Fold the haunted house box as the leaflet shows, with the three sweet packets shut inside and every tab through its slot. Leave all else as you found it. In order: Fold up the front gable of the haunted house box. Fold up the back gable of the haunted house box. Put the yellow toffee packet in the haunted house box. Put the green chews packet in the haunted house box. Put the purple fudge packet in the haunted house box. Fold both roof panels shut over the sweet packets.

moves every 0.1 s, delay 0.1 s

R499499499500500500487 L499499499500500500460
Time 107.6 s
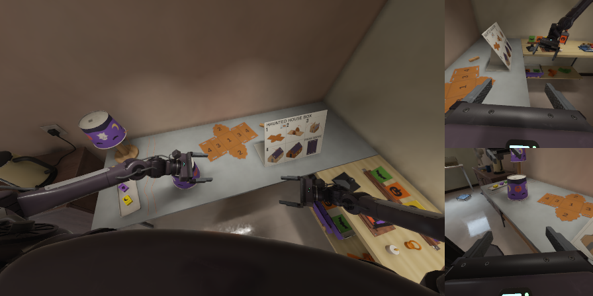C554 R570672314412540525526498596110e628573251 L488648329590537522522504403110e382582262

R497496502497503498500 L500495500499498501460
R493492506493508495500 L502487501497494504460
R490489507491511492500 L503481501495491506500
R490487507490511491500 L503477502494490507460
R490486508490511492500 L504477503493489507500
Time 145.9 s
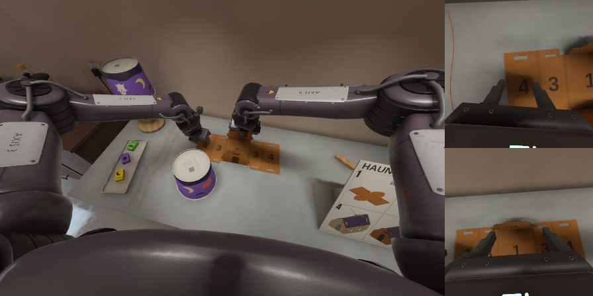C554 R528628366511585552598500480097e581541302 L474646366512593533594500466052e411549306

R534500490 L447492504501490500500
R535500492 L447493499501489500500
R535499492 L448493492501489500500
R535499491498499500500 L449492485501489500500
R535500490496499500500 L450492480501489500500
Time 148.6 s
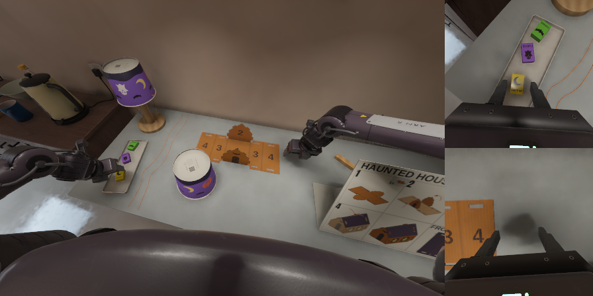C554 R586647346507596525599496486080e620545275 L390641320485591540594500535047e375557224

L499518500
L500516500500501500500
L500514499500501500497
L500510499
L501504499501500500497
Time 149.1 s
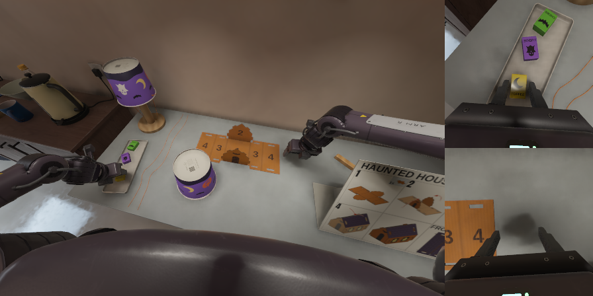C554 R586647346507596525599496486080e620545275 L389650320486591539595500532040e374556227

hold
hold
L500499499500500500497
hold
L500499499500500500497
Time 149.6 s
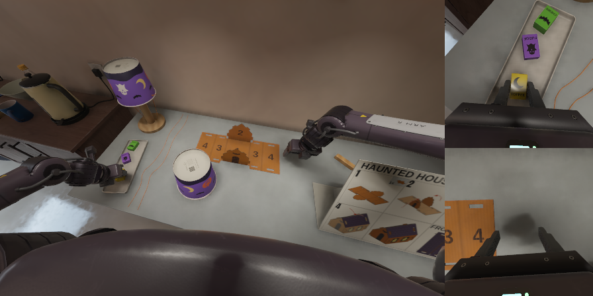C554 R586647346507596525599496486080e620545275 L389651320486591540595500533034e374556228

hold
L501499499500500500497
hold
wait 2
L500488499
L502475500
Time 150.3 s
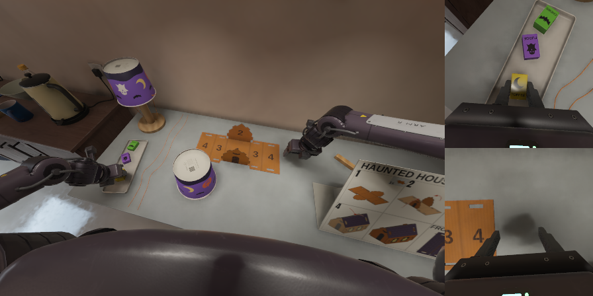C554 R586647346507596525599496486080e620545275 L389651320486591540595500532031e374556228

R501499499 L509464503500503500500
L518458509500505501500
L529463516500507501500
L538472521500508500500
L543479523500508500500
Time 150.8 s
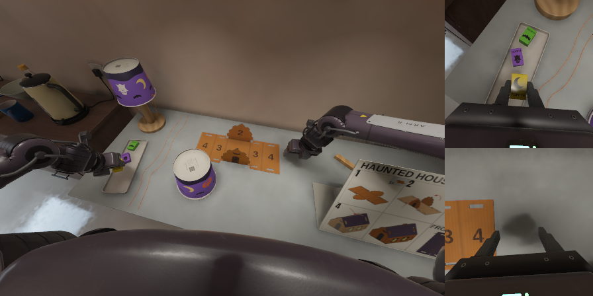C554 R586647346507596525599496486080e620545276 L397633325489590541597500526031e374555230

L546484524500508500500
L548487524500508500500
L547491523500508500500
L547494524500508500500
L548497523500509500500e518487554
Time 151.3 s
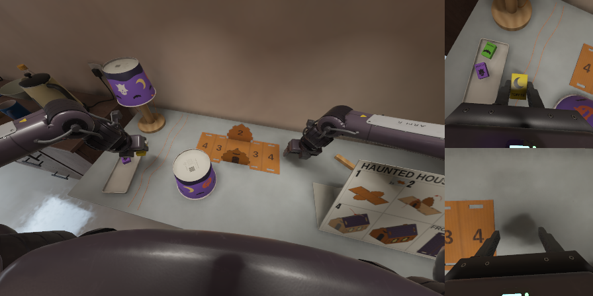C554 R586647345507596525599496486080e620545275 L421625338495591542599500511031e374550256

L548498523500509499500e522486552
L548497523501508499500
L548499522501508500500
L548500522500508500500
L548503522500508500500
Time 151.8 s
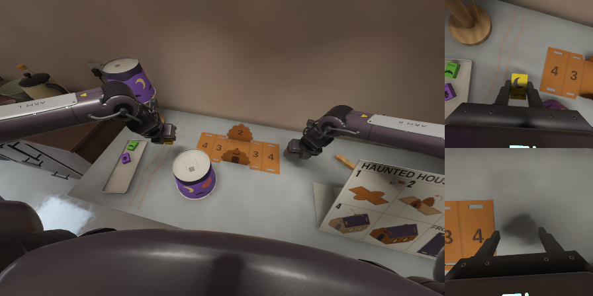C554 R586647345507596525599496486080e620545275 L447624352502591542600500495031e386544283

L548505523500509500500
L547509522500509500500e538499533
L546511520501508499500
L545513519501508499500
L542513518500507500500
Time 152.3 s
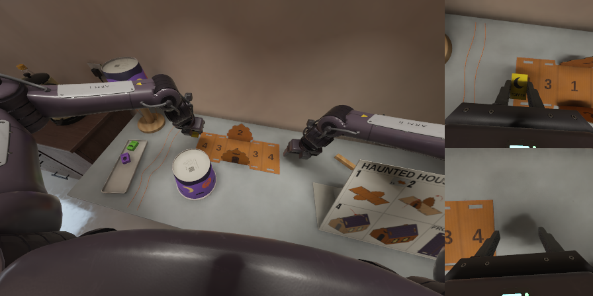C554 R586647345507596525599496486080e620544274 L473629365509591541598500479031e405543302

L532511514500506500500
L521507509501504499500
L508502503
L501499500
hold
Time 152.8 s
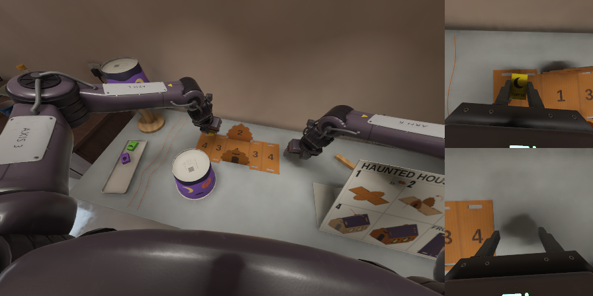C554 R585647345507597525599496486080e620544274 L489634372513591540595500470031e418547310

hold
hold
hold
L498499498
L497499498
L498499499
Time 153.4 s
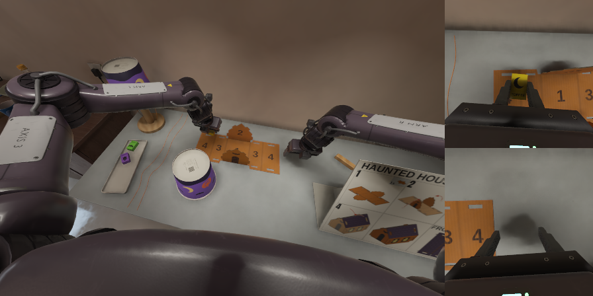C554 R586647345507596525599496486080e620544274 L489634372513591540595500470031e417547310

hold
hold
L511501496
L524502493
L535503492500500501500
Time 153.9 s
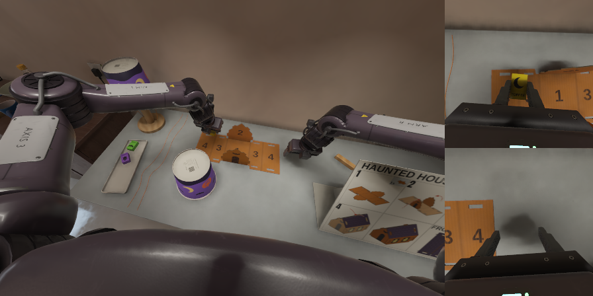C554 R586647345507596525599496486080e620544274 L492634371513591540595500470031e419547310

L541503491
L543503489e539503508
L542503489e539504506
L541503490e540505505
L540505490
